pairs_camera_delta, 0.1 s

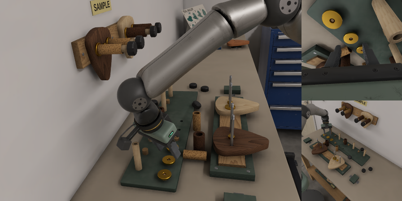R 48 136 702, 38 66 64, -71 -24 66, 49. Base. Camera 482, -9 -90 -42

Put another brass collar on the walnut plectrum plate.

position x=+1 y=+14 z=+7 | base forward=+0 left=+0 turn_left=+0.0
